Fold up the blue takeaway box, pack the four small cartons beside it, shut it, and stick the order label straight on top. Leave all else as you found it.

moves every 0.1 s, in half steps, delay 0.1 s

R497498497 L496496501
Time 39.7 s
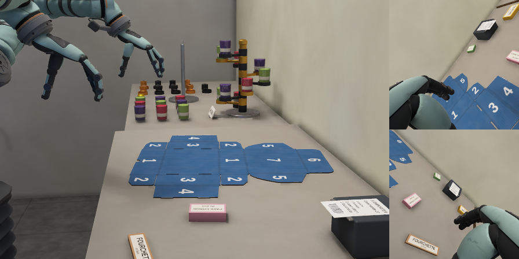C514 R443534481500600500599500490081t513490603i518589604m503590605e415485408 L465538576500600500401500510081t513510603i518411604m503410605e383497625

R496490498e493488501 L494488500e499490498
R494472500e481462503 L492472499e491462492
R493456498500500497500e473444505 L490456501500500497500e482430484
R493450498e474440503 L490448501e481414477
R496454498e478446505 L494452500e487412472
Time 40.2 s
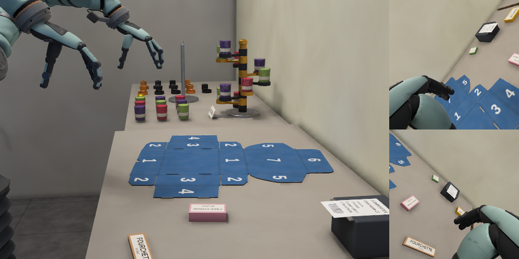C514 R442527481501600500599499490081t513490603i518589604m503590605e411477409 L464531576501600500400501510081t513510603i518411604m503410605e380488623

R500466497501500502500e485454504 L500468497e494418471
R505486496e491470502 L504486499500500503500e501442476
R506498498 L503498500e504474486
hold
R499496498500500500500 L499496498
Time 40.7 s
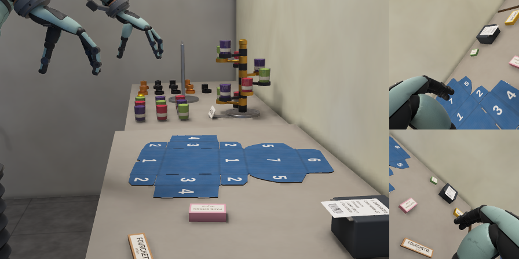C514 R443522481500600500599500490081t513490603i518589604m503590605e407467410 L464526576499600500401499510081t513510603i518411604m503410605e379471616

hold
hold
B500502500
B501509501
B503518501
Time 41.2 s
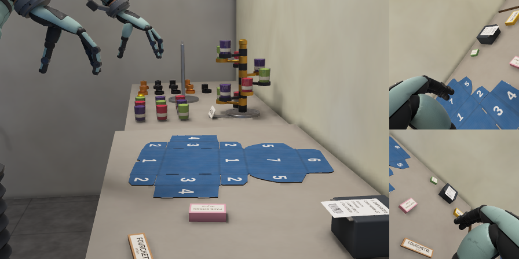C514 R443522481500600500599500490081t513490603i518589604m503590605e407467410 L464526576500600500401500510081t513510603i518411604m503410605e378471617

B505526502
B506534503
B508542504
B509548504
B509554504
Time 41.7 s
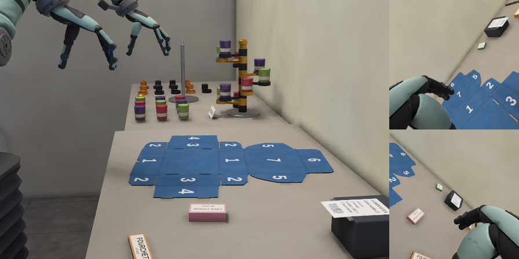C514 R448522499500600500600500491081t513490603i518589604m503590605e412467426 L469526595500600500400500509081t513510603i518411604m503410605e382471632

B510559504
B511563505
B512566506
B512567505
B512568505
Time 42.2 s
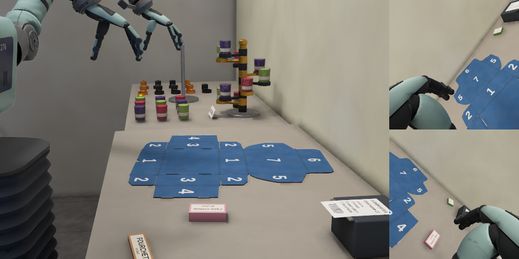C514 R458522535500600500600500493081t513490603i518589604m503590605e423467459 L476526631500600500400500507081t513510603i518411604m503410605e388471665

B511568505
B511566505
B511563505
B511559505
B509553505
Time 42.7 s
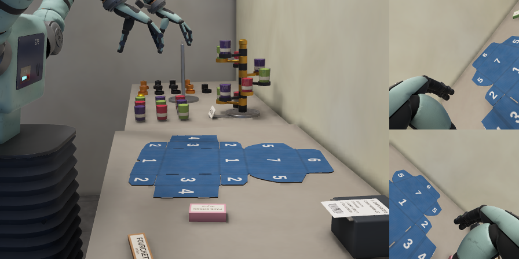C514 R466522570500600500600500494081t513490603i518589604m503590605e433467497 L483526666500600500400500505081t513510603i518411604m503410605e395471702

R498498494 B508548504
B507541503
B506534503
B505526502
B503518501
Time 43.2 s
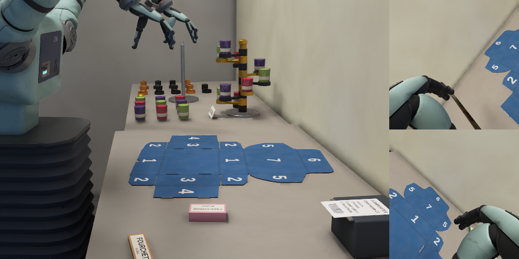C514 R472522598500600500600500496081t513490603i518589604m503590605e440467522 L487526694500600500400500504081t513510603i518411604m503410605e399471727

B502509501
hold
hold
hold
hold
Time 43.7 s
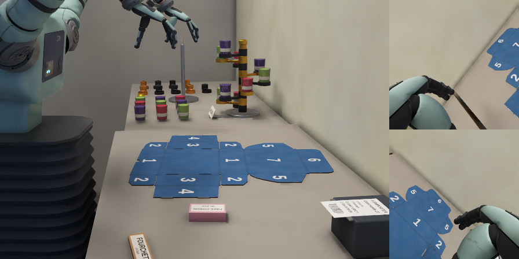C514 R473522600500600500600500496081t513490603i518589604m503590605e441467527 L488526696500600500400500504081t513510603i518411604m503410605e400471732

hold
hold
L496502501500502500500
L493514504500508503500
L488530507500516506500
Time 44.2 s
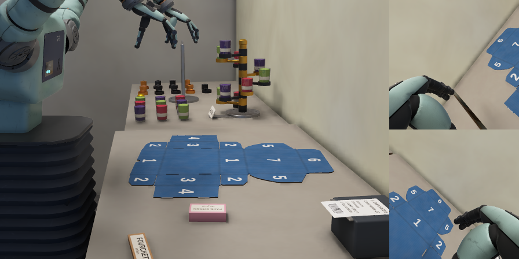C514 R473522601500600500600500496081t513490603i518589604m503590605e442467528 L488527697499600500400499505081t513510603i518411604m503410605e400472732

L485548513500524506500e508566543
L481566511498532507500e511594553
L477582501496540508500e514612551
L476592487497548505500e516626544
L473596468494556502500e521644532
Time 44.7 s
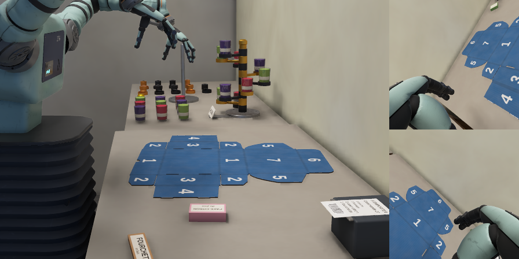C514 R473522601500600500600500496081t513490603i518589604m503590605e442467527 L484543699493600499405494530081t513510603i518411604m503410605e402492744

Re502502499 L471596446493562498500e524652516
L474590428491562495500e530650498
L476578416489562491500e531642481
L477564410488558486500e528632468
L478548411489552483500e525612461
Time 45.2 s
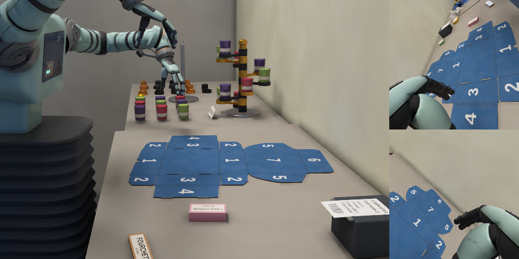C514 R473522601500600500600500496081t513490603i518589604m503590605e442467527 L478569684495600495436500577081t513510603i518411604m503410605e408531747

L480532420490542485500e522590461
L484520438491532489500e516566466
L489510459494520492500e511540475
L495502481496510495500e505518488
L496498495e503506497
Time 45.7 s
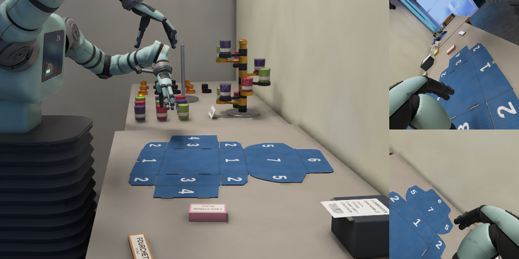C514 R473522601500600500600500496081t513490603i518589604m503590605e442467527 L475578665504599487468513594081t513510603i518411604m503410605e413553738

Le502502499
hold
hold
hold
L497496497
L497494497
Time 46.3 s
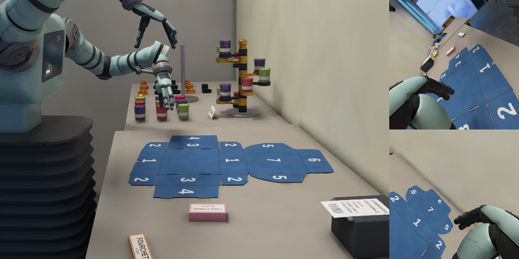C514 R473522601500600500600500496081t513490603i518589604m503590605e442467527 L474578665504599486470514594081t513510603i518411604m503410605e413554738

hold
L496496498
hold
hold
hold
R494500500503500503500
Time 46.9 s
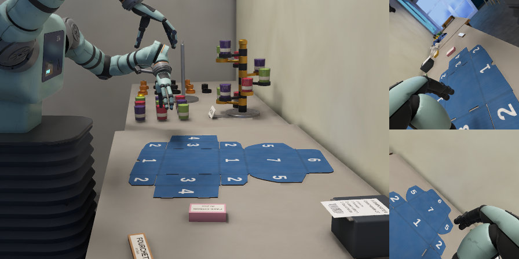C514 R473522601500600500600500496081t513490603i518589604m503590605e442467527 L474578664504599486470514594081t513510603i518411604m503410605e413553738

R490506506506498508500
R480514514513498515500e509514495
R470520523519498523500e512518495
R459522532526496531500e516528491
R450524540533498540500e519538489
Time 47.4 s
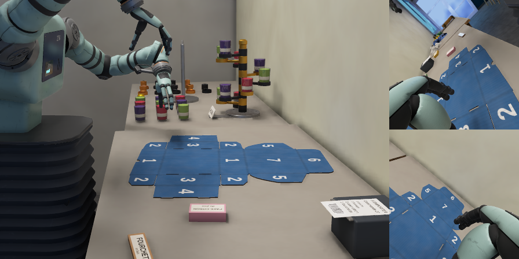C514 R467526605486598511599514499081t513490603i518589604m503590605e443469527 L474577664504599486470514594081t513510603i518411604m503410605e413553738

R440518547541500549500e521544488
R433506554548502557500e523552484
R430488559554508564500e523560481 L499496498
R429466562560514575500e522568476
R440442559565520584500e519576476
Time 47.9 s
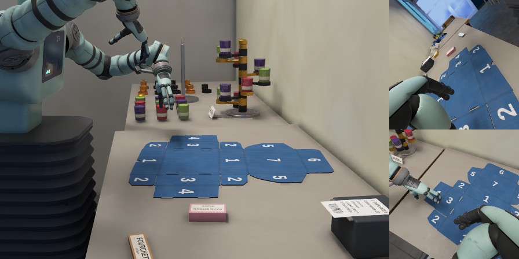C514 R451528620447572544583555510081t513490603i518589604m503590605e449481523 L474578664504599486470514594081t513510603i518411604m503410605e413554738

R459418550569526591500e515582474
R485396538569534598500e510586471
R521384519569540607500e503590469
R561384495567546614500e496594467
R601398470563550622500e490600469
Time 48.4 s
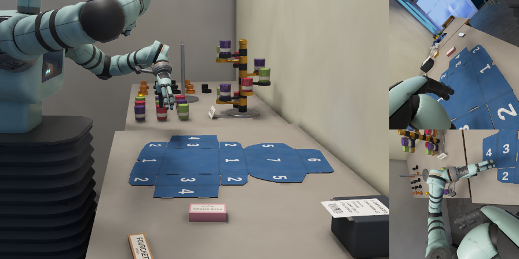C514 R446498633450466579515587547081t513490603i518589604m503590605e452501516 L474577664504599486470514594081t513510603i518411604m503410605e413553738

R634426445560552627500e483602470
R657466420555552631500e474600469
R665514398551552632500
R656564385545552635500e457596471
R634608377541548633500e451588473
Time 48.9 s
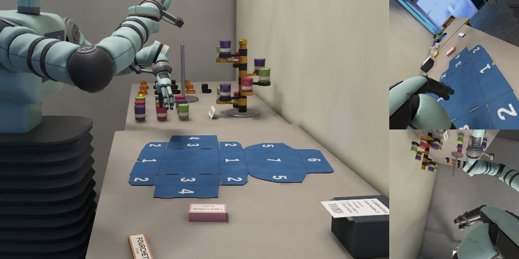C514 R489488613559435548468535588081t513490603i518589604m503590605e446526507 L474578664504599486470514594081t513510603i518411604m503410605e413554738

R600644377536544629500e445582475
R561666383530540626500e442576478
R522674395528536623500e439566480
R485670408524530616500e439558483
R454656421521524605500e439548483
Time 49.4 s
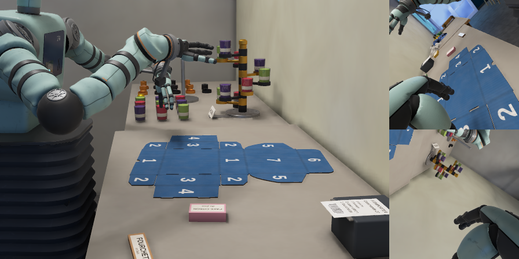C514 R509533581594532509497481598081t513490603i518589604m503590605e431546500 L474577664504599486470514594081t513510603i518411604m503410605e413553738

R432638432516520596500e440542485
R418616443514514588500e443534488
R413594455512510579500e447526490
R414572463511506569500e454520492
R419554469509504558500e460514492
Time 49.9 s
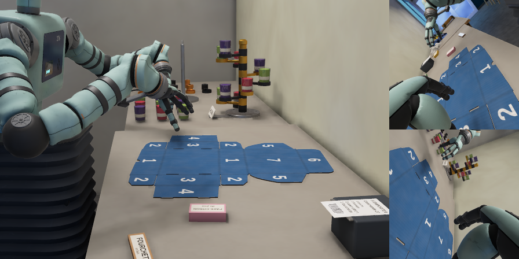C514 R488568565542590508529479593081t513490603i518589604m503590605e414557496 L474577664504599486470514594081t513510603i518411604m503410605e413553738

R430540475506502547500e466510494
R442526481505500537500e475508495
R456516485505500527500e482506497
R471510490503500519500e490502498
R485502497501500510500e497500500
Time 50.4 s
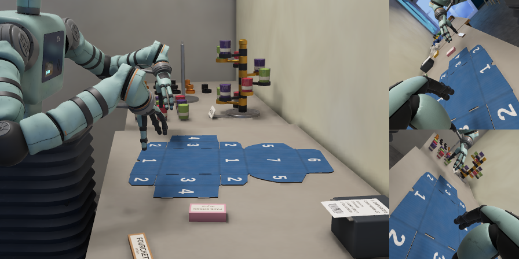C514 R472577560508599513537485592081t513490603i518589604m503590605e405560494 L474577664504599486470514594081t513510603i518411604m503410605e413554738

hold
hold
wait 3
R497496500
R497494500
hold
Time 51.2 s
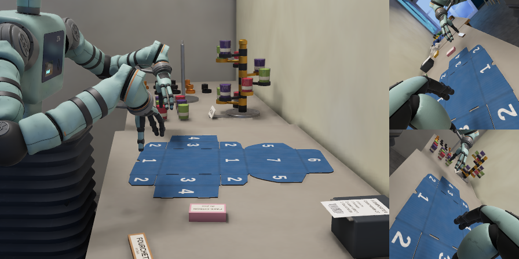C514 R470578560505599513537486592081t513490603i518589604m503590605e404560494 L474577664504599486470514594081t513510603i518411604m503410605e413554738

hold
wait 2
Li499500500m500510501
Li497500500m500537490
Li496500500m501550470
Li496500500m502540461
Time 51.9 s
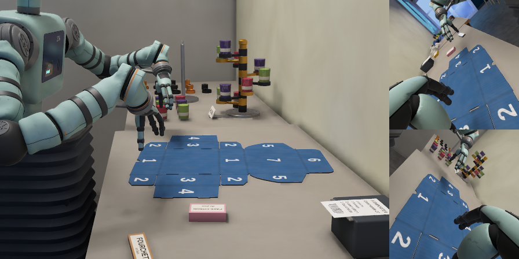C514 R470577560505599513537486592081t513490603i518589604m503590605e404560494 L474577664504599486470514594076t513510603i516411604m503433603e413554738

Lm502520469
hold
Lm500502494
Lm500500495
hold
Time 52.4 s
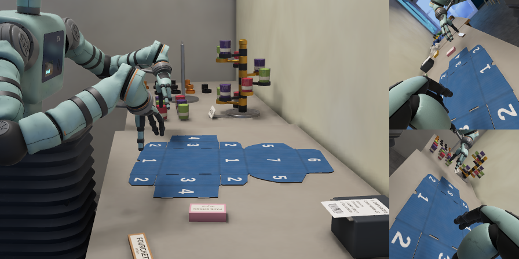C514 R470577560505599513537486592081t513490603i518589604m503590605e404560494 L474577664504599486470514594060t513511603i513412604m505464566e413554738

Ri499500500m500490501
Ri497500500m500463490
Ri496500500m501450470
Ri496500500m502460461
Rm502480469
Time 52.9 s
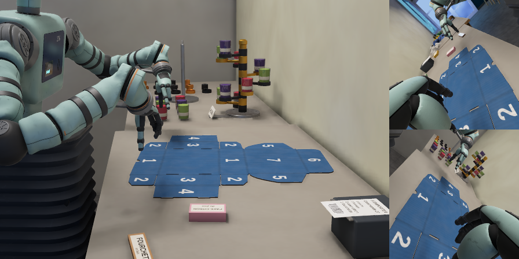C514 R470577560505599513537486592066t513490603i515589604m504547589e404560494 L474577664504599486470514594060t513511603i513412604m505463562e413554738

hold
Rm500498494
Rm500500495
R497500500t500505501i500495501 L497500500t500495501i500505501
R496506501500498500500t500509500i500490496 L496506498t500491500i500510496
